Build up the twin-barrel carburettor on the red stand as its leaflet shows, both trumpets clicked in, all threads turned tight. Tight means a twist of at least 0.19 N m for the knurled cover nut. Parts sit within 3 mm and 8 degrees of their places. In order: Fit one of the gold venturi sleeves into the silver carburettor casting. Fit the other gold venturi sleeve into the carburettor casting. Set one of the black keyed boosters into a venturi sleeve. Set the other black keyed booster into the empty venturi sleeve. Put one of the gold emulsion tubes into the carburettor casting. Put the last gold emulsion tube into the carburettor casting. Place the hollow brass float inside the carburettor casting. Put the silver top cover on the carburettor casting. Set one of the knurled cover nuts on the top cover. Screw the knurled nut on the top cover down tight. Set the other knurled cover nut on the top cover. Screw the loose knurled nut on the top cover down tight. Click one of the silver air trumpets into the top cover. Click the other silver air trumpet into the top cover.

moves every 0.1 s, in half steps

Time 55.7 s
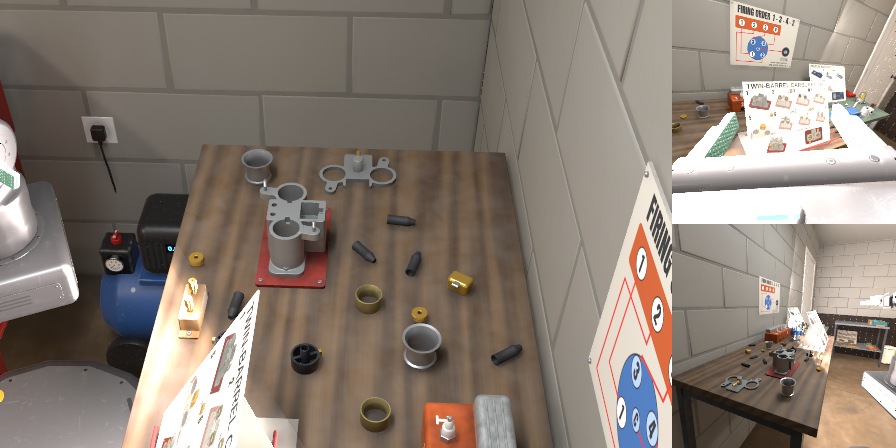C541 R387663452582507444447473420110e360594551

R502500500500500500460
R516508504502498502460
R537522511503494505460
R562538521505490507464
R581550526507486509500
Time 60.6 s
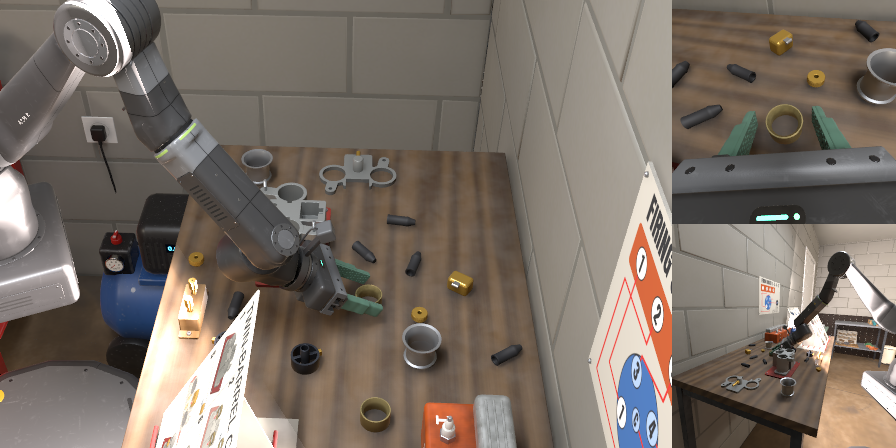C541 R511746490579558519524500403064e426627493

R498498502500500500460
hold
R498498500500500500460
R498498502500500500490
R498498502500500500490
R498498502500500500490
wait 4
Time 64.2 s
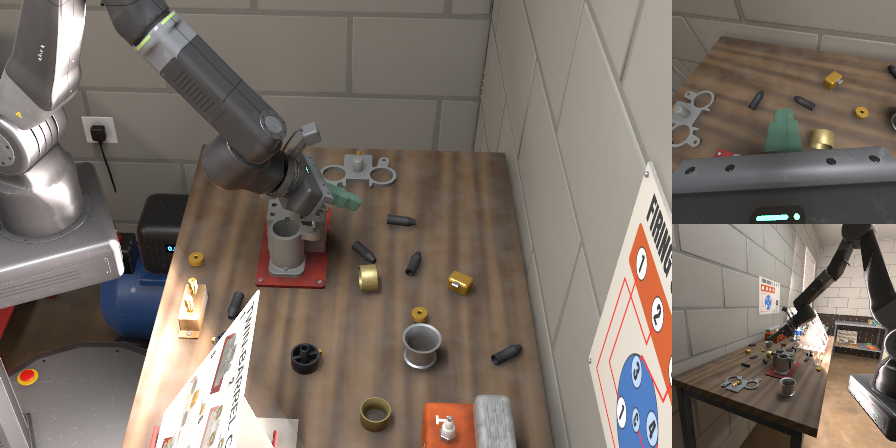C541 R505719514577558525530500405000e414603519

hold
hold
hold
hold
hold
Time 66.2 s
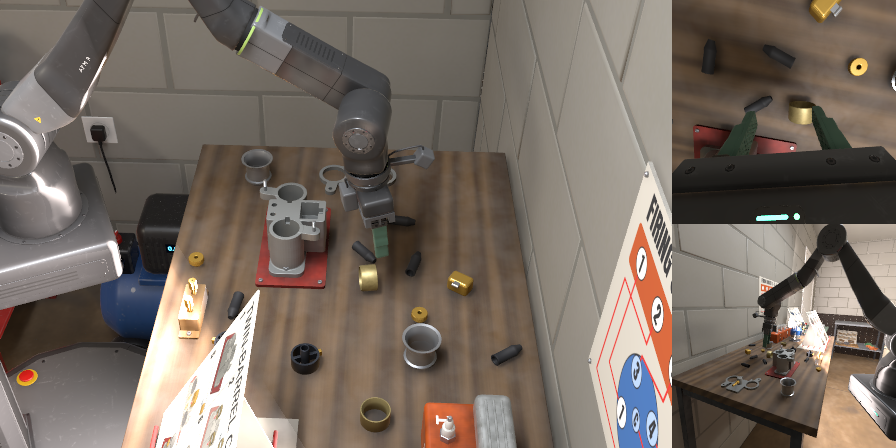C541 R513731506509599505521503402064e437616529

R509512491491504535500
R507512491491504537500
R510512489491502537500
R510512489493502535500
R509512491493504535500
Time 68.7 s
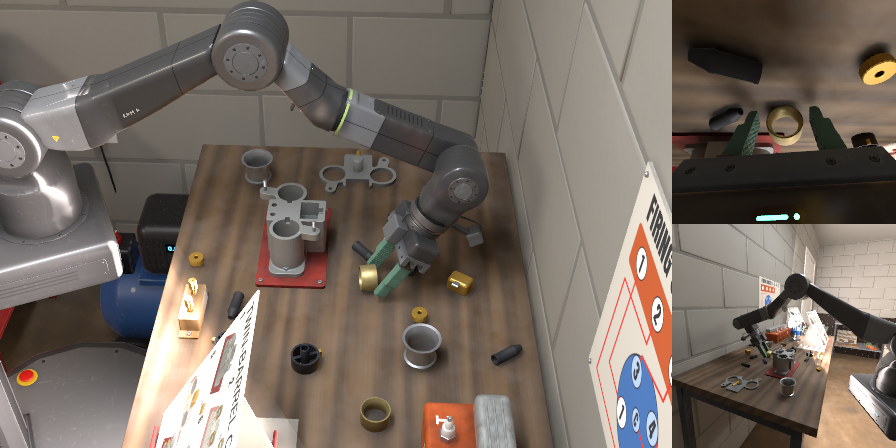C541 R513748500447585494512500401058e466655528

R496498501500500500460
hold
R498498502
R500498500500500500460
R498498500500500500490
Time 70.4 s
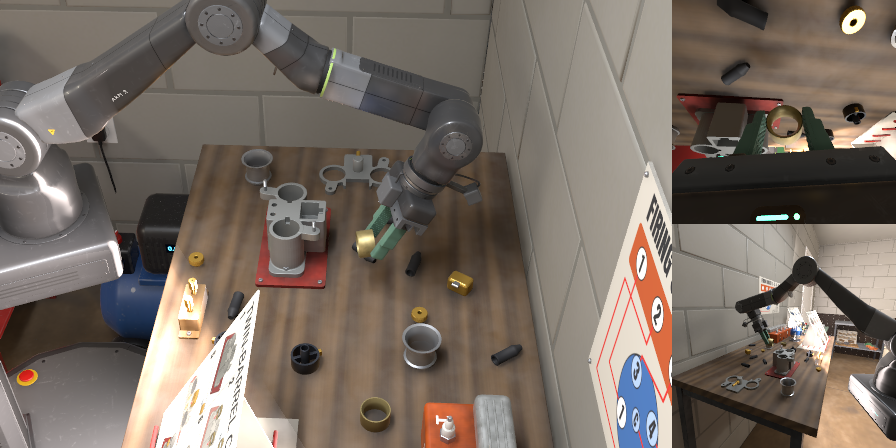C541 R511729500452588495514501401042e455637529

R444434508519488452500
R442458508521486448500
R444478508522486446500
R447486507521486448500
R449490507519486452500
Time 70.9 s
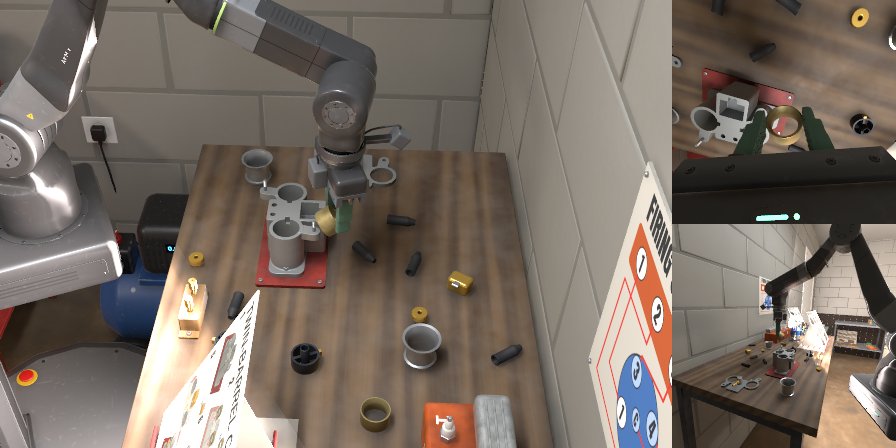C541 R496716502501599511531510405042e424607527

R452492507518488456500
R454494510518488458500
R454494508516488458500
R457492506516490460500
R459492506515490464500
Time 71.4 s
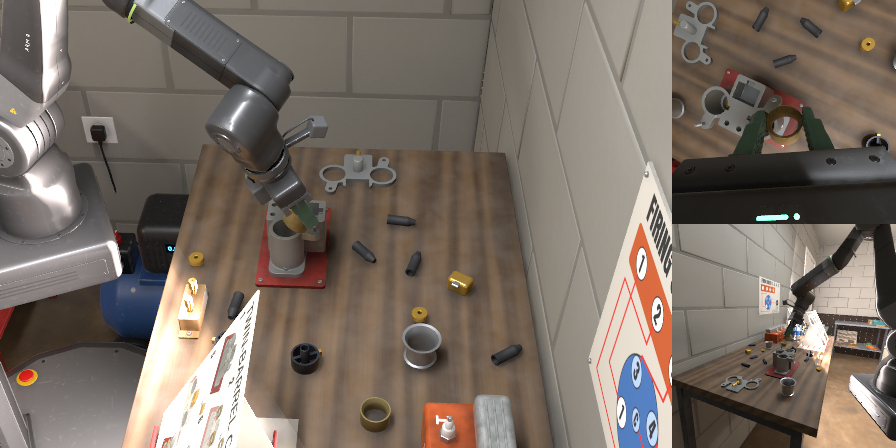C541 R484714504537588528545509411042e405598524

R460494509515490466500
R460494509515490466500
R461492507513490465500
R461492507513490467500
R460494509515490468500
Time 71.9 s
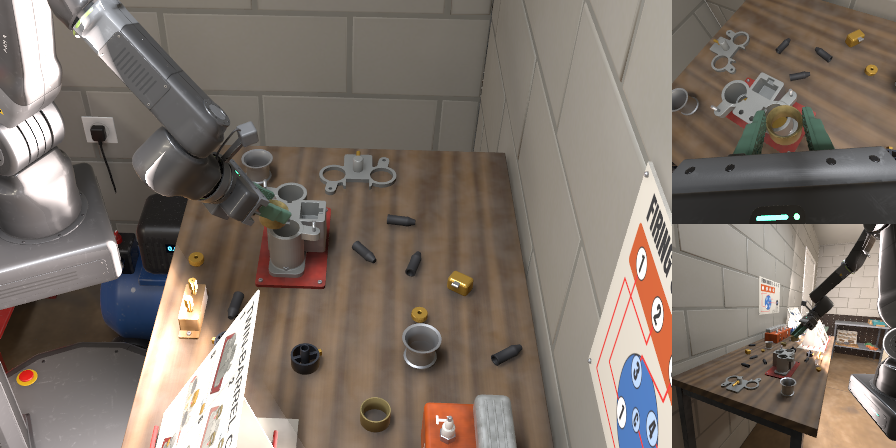C541 R473713505560568542554504416042e397597518

R463500507515490468500
R475514505510492475500
R488524502504496486500
R495520503
hold
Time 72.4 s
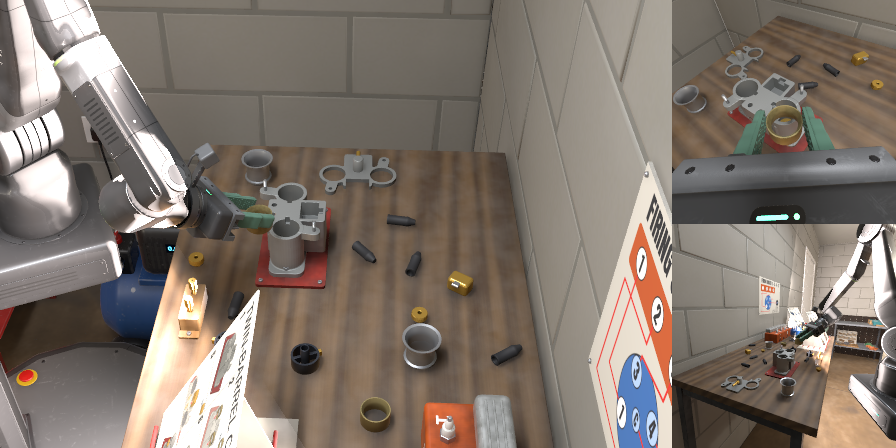C541 R468716506568553550559500419042e400600508

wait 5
R500500502
hold
hold
hold
R518504517
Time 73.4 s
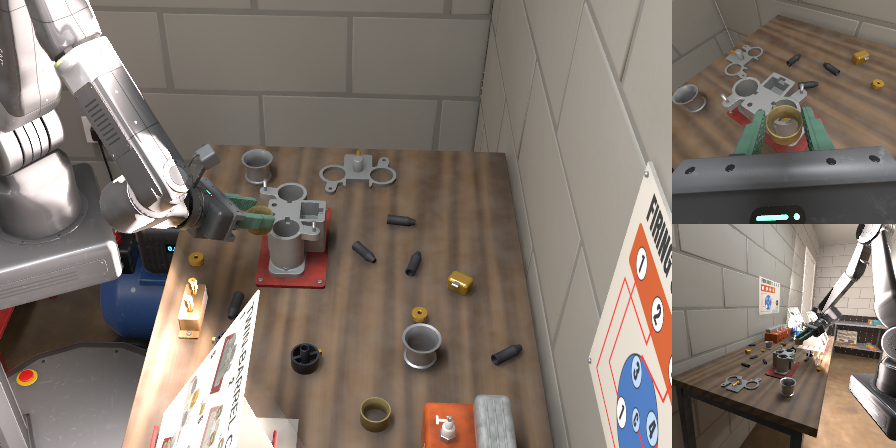C541 R468717506568553550559500419042e400600508

R536510531
R543516538
R540516534
R523518521
R509520511
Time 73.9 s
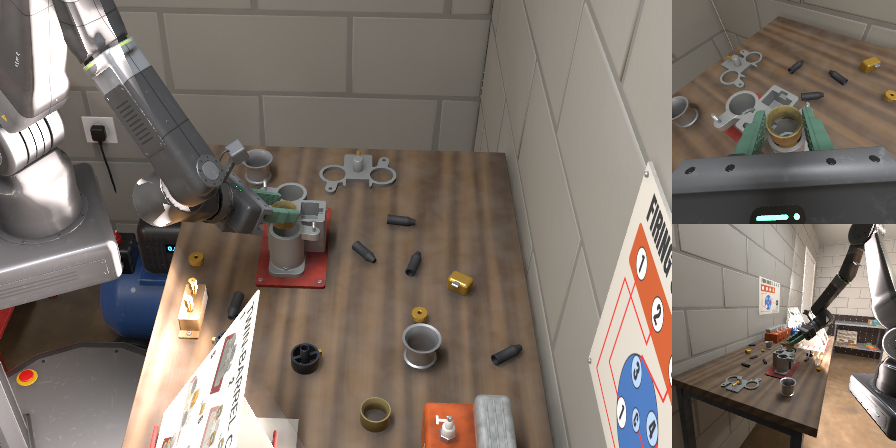C541 R478721514568554550559500419042e408603509

R500512502
R498504502
hold
hold
hold
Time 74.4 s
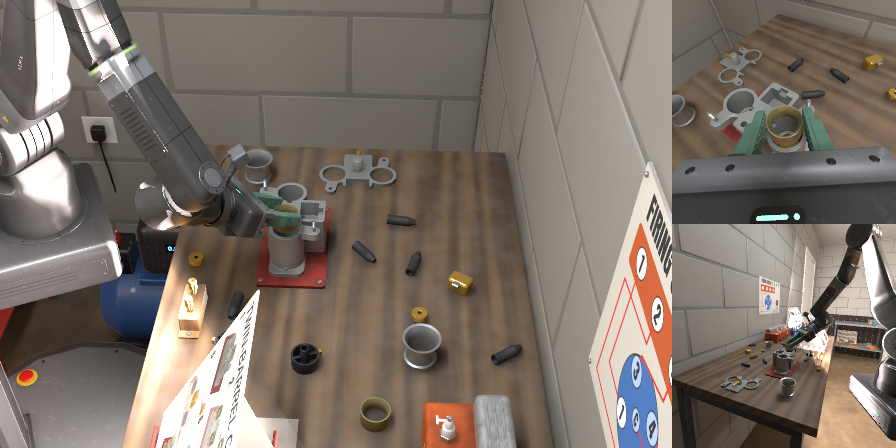C541 R478723514568554550559500419042e410604508

R498504500
R498508500
R500510500
R500510502
R498510502
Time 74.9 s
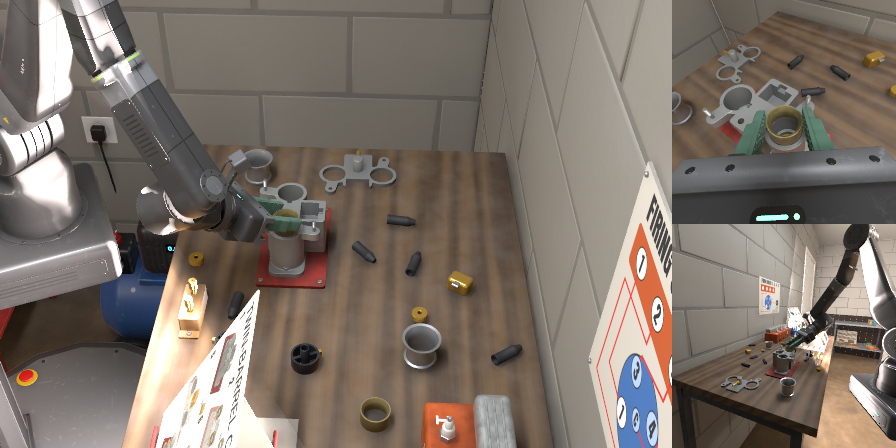C541 R478725514568554550559500419042e412605507

R498510502
R498510502
R500508502
hold
R498500502
R498500502
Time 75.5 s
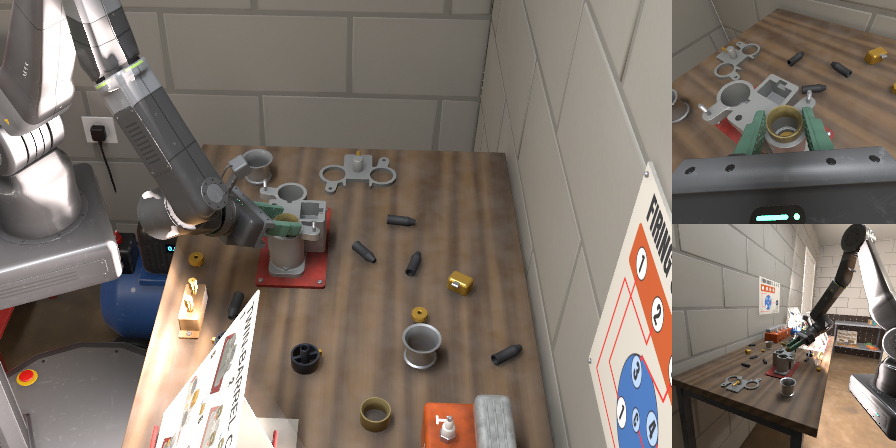C541 R478728514568554550559500419042e414607505

hold
R498500500500500500510
hold
R500498502
hold
hold
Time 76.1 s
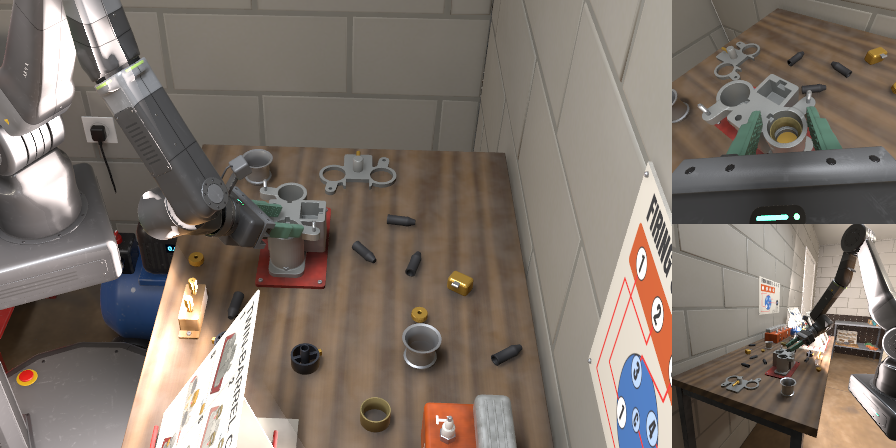C541 R478728514568554550559500419052e414607505

hold
hold
hold
R498474502
R500450498500500500513
R515442482498510502500
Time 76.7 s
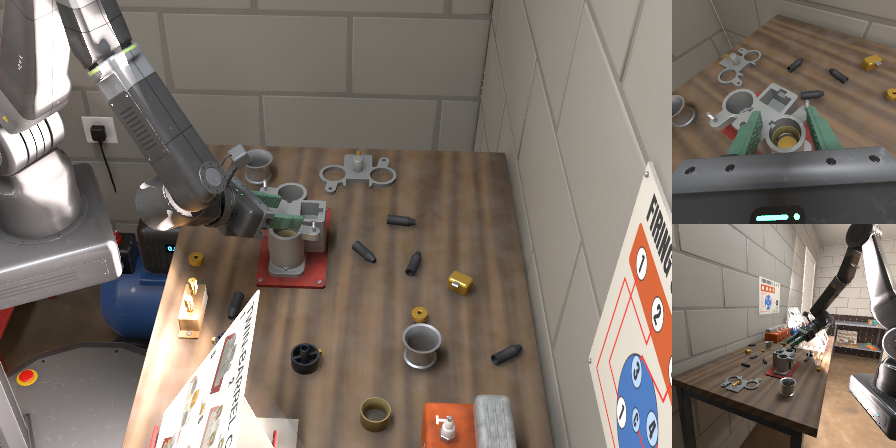C541 R478721513568554549558500419052e410604508

R534450462495522505500
R552482443495532509500
R561514428495540509500
R564530416497546510500
R561532414497548508500
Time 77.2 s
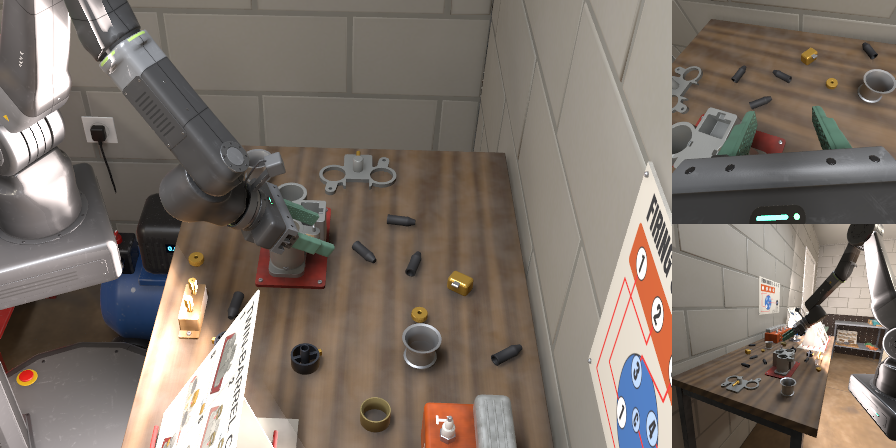C541 R493721495576561522527501404065e409603511

R555530411495550507500
R551530408495552507500
R545526407497556504500
R540526405498556502500
R533524408496556501500
